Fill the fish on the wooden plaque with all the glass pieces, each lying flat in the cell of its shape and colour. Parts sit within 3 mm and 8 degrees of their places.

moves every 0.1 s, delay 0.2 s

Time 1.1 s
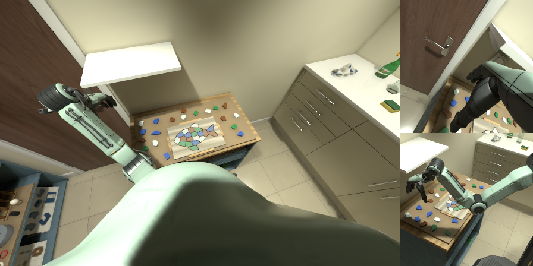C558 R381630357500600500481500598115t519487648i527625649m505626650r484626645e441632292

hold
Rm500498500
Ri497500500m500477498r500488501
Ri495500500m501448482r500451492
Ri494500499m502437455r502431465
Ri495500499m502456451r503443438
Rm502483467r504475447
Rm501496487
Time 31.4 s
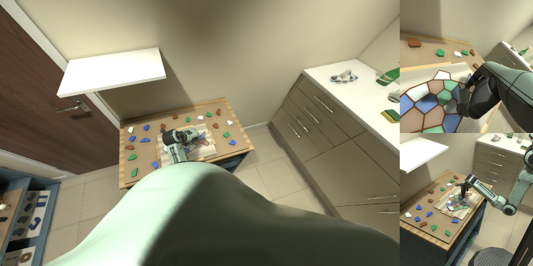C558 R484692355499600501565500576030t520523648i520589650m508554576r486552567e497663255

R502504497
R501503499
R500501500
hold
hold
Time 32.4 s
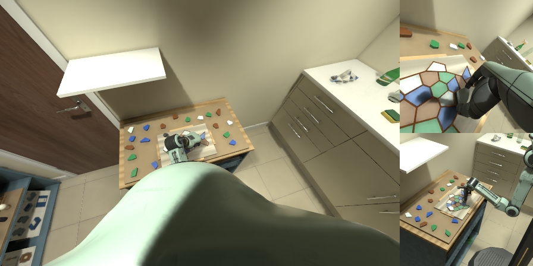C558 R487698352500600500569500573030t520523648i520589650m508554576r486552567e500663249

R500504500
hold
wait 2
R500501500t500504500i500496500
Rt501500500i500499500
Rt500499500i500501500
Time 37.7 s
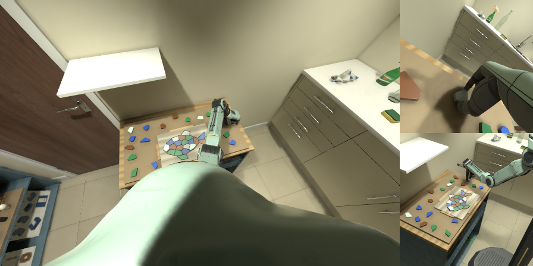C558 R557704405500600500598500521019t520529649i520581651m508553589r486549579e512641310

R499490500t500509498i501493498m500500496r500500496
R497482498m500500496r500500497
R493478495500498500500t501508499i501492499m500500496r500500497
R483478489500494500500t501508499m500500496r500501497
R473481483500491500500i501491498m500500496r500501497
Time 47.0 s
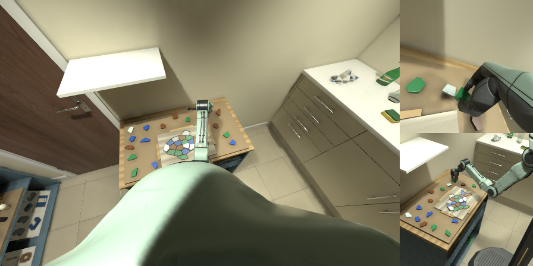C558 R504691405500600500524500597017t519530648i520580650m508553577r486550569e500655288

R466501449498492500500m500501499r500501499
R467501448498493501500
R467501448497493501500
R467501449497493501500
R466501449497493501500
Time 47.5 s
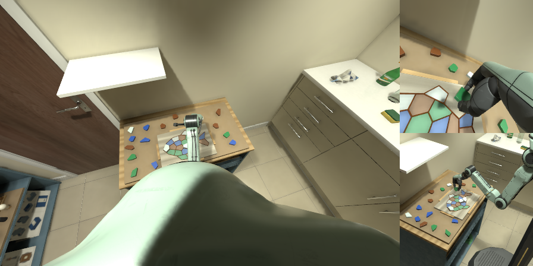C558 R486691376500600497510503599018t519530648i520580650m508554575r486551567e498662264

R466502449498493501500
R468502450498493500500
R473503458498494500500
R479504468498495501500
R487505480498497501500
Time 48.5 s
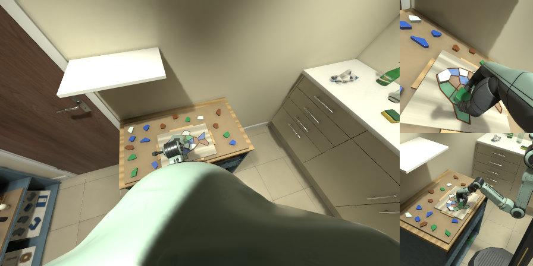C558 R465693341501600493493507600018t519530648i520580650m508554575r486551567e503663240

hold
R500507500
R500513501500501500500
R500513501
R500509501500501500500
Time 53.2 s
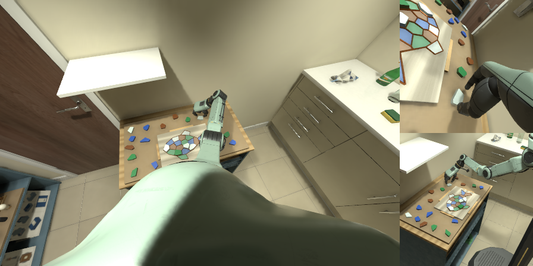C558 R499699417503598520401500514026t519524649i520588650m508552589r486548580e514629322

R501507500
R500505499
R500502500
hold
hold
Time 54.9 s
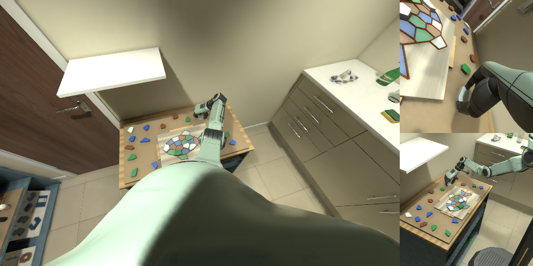C558 R500704417503598521401500514022t520527648i520585650m508552586r486548576e514628323

R498479498500503500500m500500496r500500497
R495479496500508500500t501508499m500500496r500501497
R492482492500512500500m500500496r500501497
R489487489500516500500
R486493486500520500500m500501497r500501497
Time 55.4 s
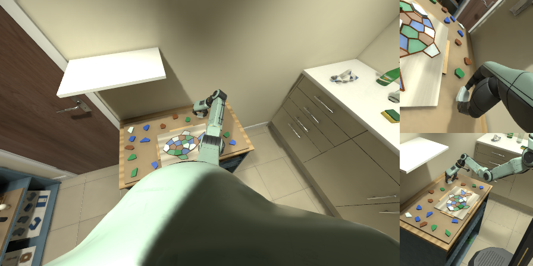C558 R499694415504598520402500522022t519527648i520585650m508552580r486549572e513634318

R485497485500523500500
R484499484500525500500
R482500482500528500500m500501499r500502499
R481500481500530500500
R481500481500529500500
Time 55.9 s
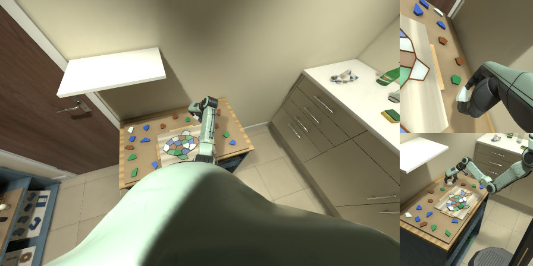C558 R490691406513598516424500565023t520527648i520585650m508554576r486551568e504651296

R481500482500528500500
R482500482500528500500
R482500482500528500500
R482501482500528500500
R483500483500528500500
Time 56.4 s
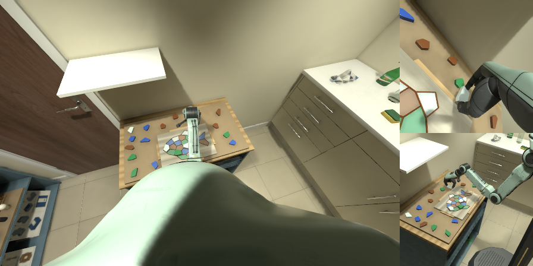C558 R482691396519598508463500593023t520527648i520585650m508554575r486552568e497656284

R483500483500528500500
R485500485499524500500
R490500490499516499500
R495500496499508499500
R499500499500503500500
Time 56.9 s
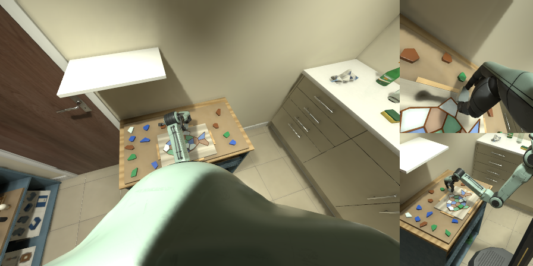C558 R474691386520598498511500599023t520527648i520585650m508554575r486552568e490658278

R500500500
hold
hold
R500500500499500500500
hold
R500501500e501494498
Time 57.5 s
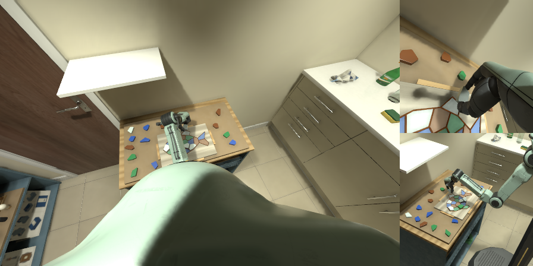C558 R473691386521598497516500599023t520527648i520585650m508554575r486552568e489657279

Re501488496
Re501485496
Re501485496
Re501483496
R500500500e501482496
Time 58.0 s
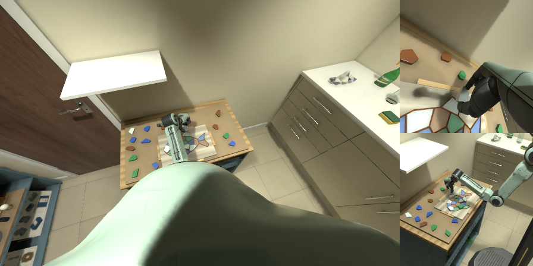C558 R473696386521598496516500599023t520527648i520585650m508554575r486552568e489658278

Re501482496
Re501484497
Re501485497
R500499500e501488498
Re501491498
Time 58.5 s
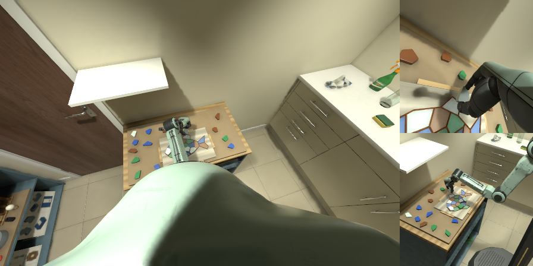C558 R473707386521598496516500599023t520527648i520585650m508554575r486552568e490658277

hold
hold
hold
R499498499501501500500
R497498497501504500500
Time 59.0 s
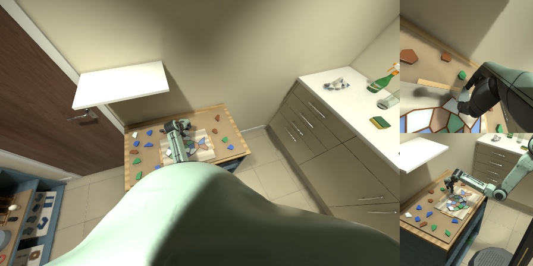C558 R473710386521598496516500599023t520527648i520585650m508554575r486552568e490658276

R493499493500512500500
R488500488500520500500
R483500483500527500500
R480500479499533500500
R478499478499536500500
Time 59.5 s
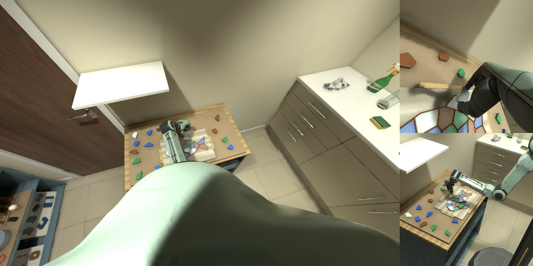C558 R469710381519598493538499593023t520527648i520585650m508554575r486552568e485657278

R479500477499536500500
R482502480499531500500
R486503484499525500500
R491504490499516500500
R496504495499508500500
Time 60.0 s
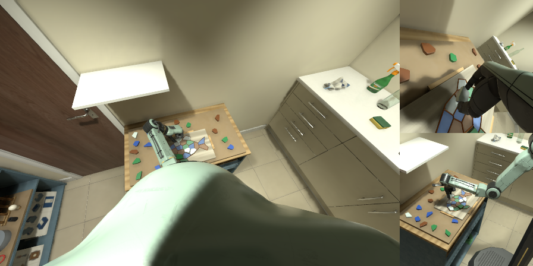C558 R458711369511598484584500554023t520527648i520585650m508554575r486552568e475652287

R499503498
R500503500
hold
hold
hold
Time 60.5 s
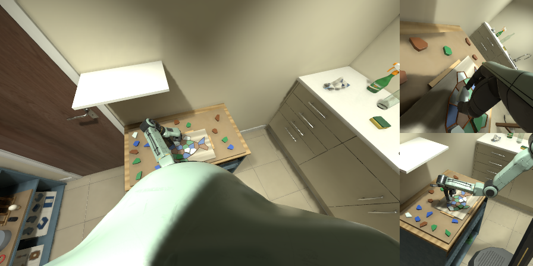C558 R456712367509598482590500544023t520527648i520585650m508554575r486552568e473650289

R500507500
R500513501500501500500
R501513502
R500510502
R500507501
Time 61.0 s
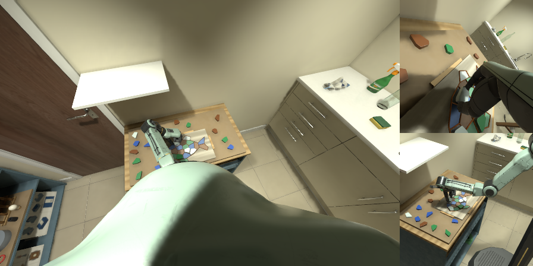C558 R457716367509598482590500543023t520527648i520585650m508554575r486552568e473650289

R500503500
hold
hold
R500501500t500504500i501496500
R500502500t501500500i500499500
Rt500499500i500501500
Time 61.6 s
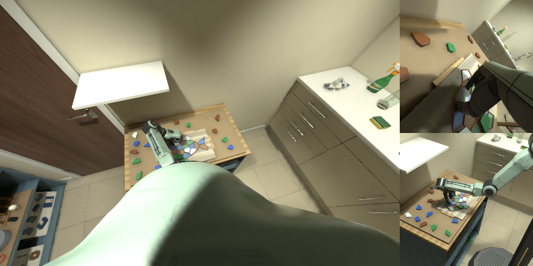C558 R457719368509598482590500543023t520527648i520585650m508554575r486552568e472650290

R500499500
R500495500t500499500i500501500
R500491500i500501500
R497487500499499500500t500498500i500502500
R492483500499497500500t500497500i500502500m500499506r500498505
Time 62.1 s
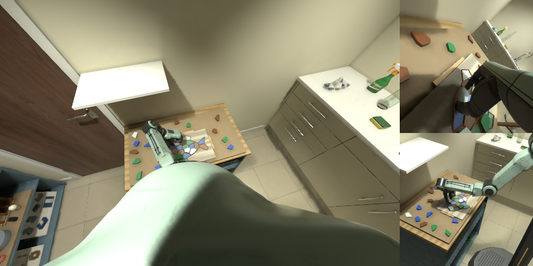C558 R457718368509598482590500543026t520526649i520587650m508554575r486552568e472650290

R480483500500491500500i500502500m500498509r500497508
R468486499500484500500m500498509r500497508
R456492499500479500500m500500507r500499506
R447497500500475500500m500501505r500500504
R444500500500473500500
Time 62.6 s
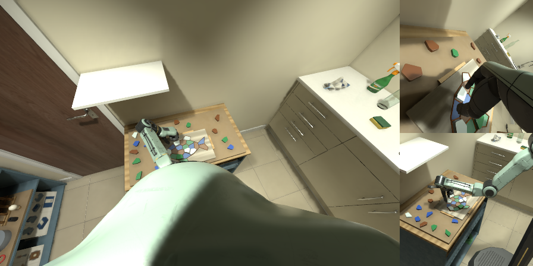C558 R448711367511598482584500555029t520523649i520589650m508552584r486549575e470650288

R444501499500473500500m500500502
R445500499500473501500
R444499499501473501500
R444500499501473501500
R444500500500472501500
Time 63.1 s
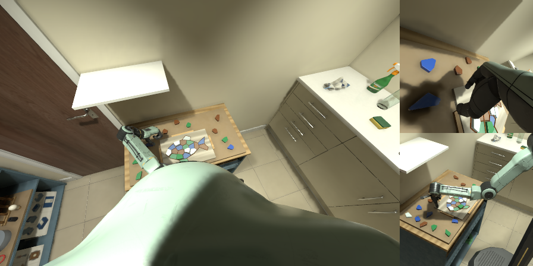C558 R416710367520598491542500591029t520523649i520590650m508552589r486549579e458646285

R445502500500473501500
R447503500500474502500
R455505499500478502500
R466507500500483501500
R479509500500489501500
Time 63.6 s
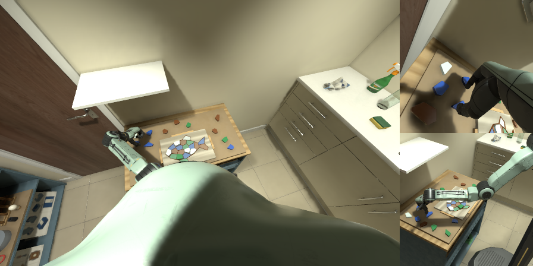C558 R386711366522598501494500600029t520523649i520590650m508552589r486549579e448640286

R490509500500495502500
R498507500
R501504500
R501502500
hold
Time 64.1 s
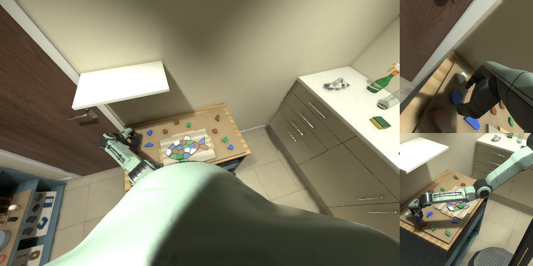C558 R378714366521598504480500598029t520523649i520590650m508552589r486549579e445638287

hold
R500508501t500498500i500501500
R501516501t500497500i500502500
R501517500i500502500
R500512500501499500500
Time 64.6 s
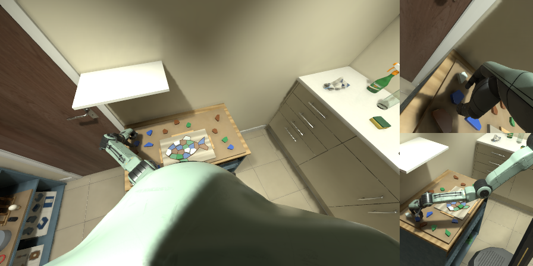C558 R378717366520598504480500598031t519522649i520590650m508552590r486549579e444636288

R499507500
R500505500500500500500
hold
hold
hold
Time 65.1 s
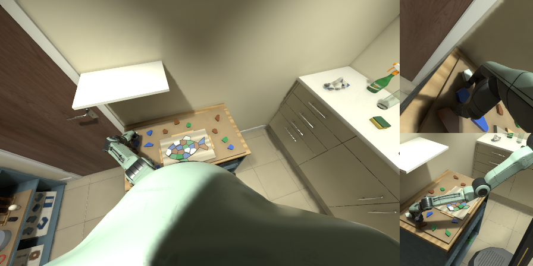C558 R378722366520598505479500598033t519520649i520592650m508552590r486549579e442635289

R500500500t500504500i500496500
R500501500t500506500i500495500
Ri500495500
R500500500t500504500i500495500
Rt500504500i500495500
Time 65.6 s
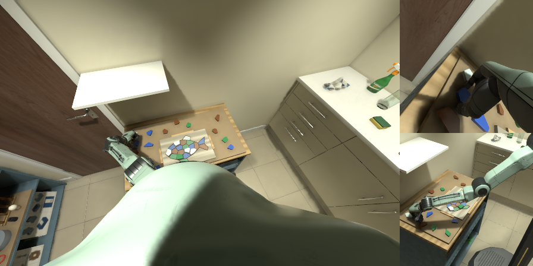C558 R378723366520598504480500598026t520525649i520588650m508552590r486549579e442634289

Rt500504500i500495500
Rt500502499i500497499
R500499500t500505499i501493499m500500497r500500498
R500495500t500507498i501492498m500499496r500500496
R500490500t500508499m500500496
R502483500500499500500i501492499m500500496r500500497
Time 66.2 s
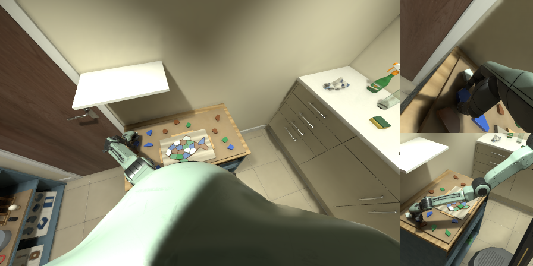C558 R378723366520598504480500598023t520526649i520584650m508552588r486549578e443635288

R504479499500497500500t501508499m500500496r500500497
R509480499500493500500m500500496r500500497
R514483498500490500500m500500496r500501497
R519487497499486500500m500500496r500501497
R525492497499481500500
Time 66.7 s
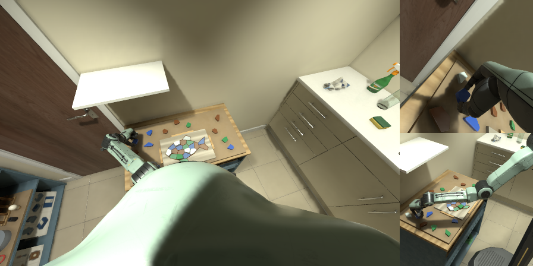C558 R380714366520598506474499597022t520527649i520584650m508552582r486549573e449641285

R531497496500477500500m500501497r500501497
R532499496500476500500
R532500496500476500500
R531500497500476500500
R530500497500476500500
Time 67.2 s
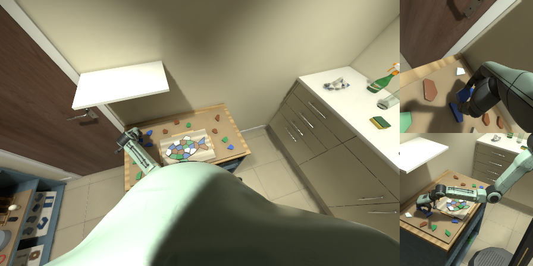C558 R395710365516598513437500578023t520527649i520584650m508553576r486551568e472655276

R530500497500477500500
R531501497500477499500
R531501497500477499500
R531500497499476500500
R532500497499475500500
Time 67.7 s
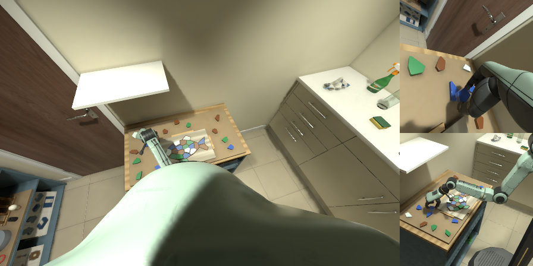C558 R412710363509598520410499543023t520527649i520584650m508553576r486551568e485659272

R534501497500475499500
R535501496500474499500
R538501496499471499500
R541501497499469499500
R543501497499467499500
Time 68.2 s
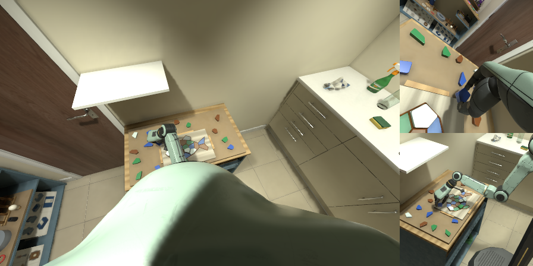C558 R430710362498597522400499496023t520527649i520584650m508553576r486551568e491659276

R546501496498465498500
R547501496498465498500
R542503497499468498500
R535504498499473498500
R523505498498482498500
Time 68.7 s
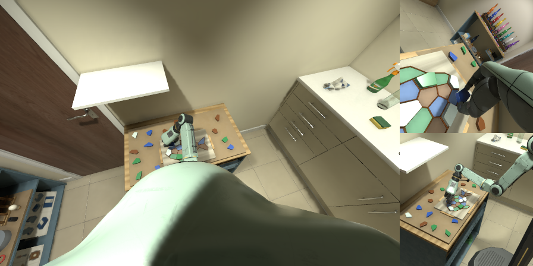C558 R451710360486597518419499442023t520527649i520584650m508553576r486551568e494655287

R511505499499491498500
R504504500
hold
R500501500
hold
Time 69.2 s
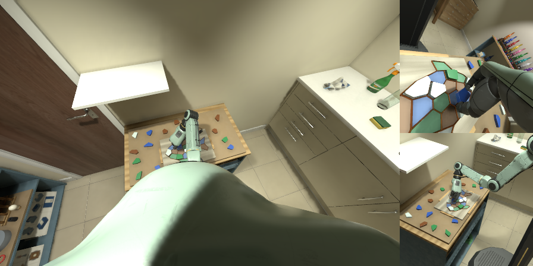C558 R462712359483598513439500421023t520527649i520584650m508553576r486551568e495652294

hold
hold
R500506500
R500512500499500500500
R501513499
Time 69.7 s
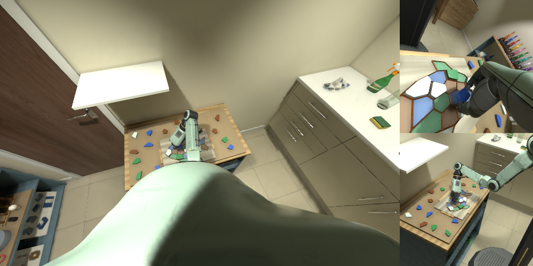C558 R462713360483598513438500421023t520527649i520584650m508553576r486551568e495652294

R501510500
R501506500500501499500
R500503500
R499502500500500500500
R500500500
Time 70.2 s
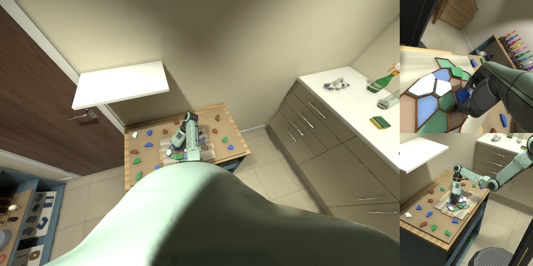C558 R462718359484598512438500422023t520527649i520584650m508553576r486551568e495651295

hold
hold
R500501500t501506499i501494499m500501500r500501499
Rt500502500i500498500m500501500r500501500
R500501500t500499500i500501500m500499500r500499500
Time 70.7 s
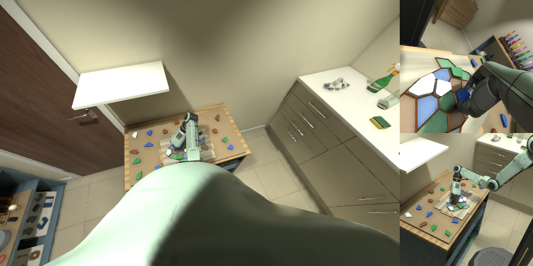C558 R462719359484598512438500421023t520527649i520584650m508553576r486551568e495651295

R500500500m500499500r500499501
R500496500t500499500i500501500
R499491499t500499500
R498486497t500497500i500503500
R495484494499501500500t500496500i500505500m500499505r500499504
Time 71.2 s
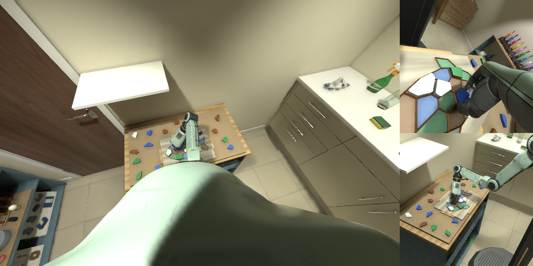C558 R462718359484598512438500421025t520525649i520585651m508553576r486551568e495651295

R488484487498503498500t500498500m500500507r500499506
R480487477498505497500m500501508r500499507
R472492469497506497500i500500499m500500507r500499506
R467497463496507496500m500500506r500499505
R464500461495508496500
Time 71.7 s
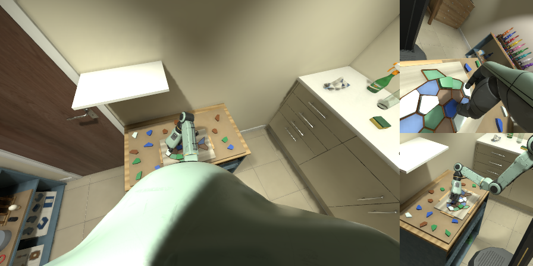C558 R455710351488599511434500425031t520522649i520590651m508553584r486549575e494654288

R464501461495508497500
R465502461495507497500
R467503463495507497500
R472506468496506498500
R478508475497505499500
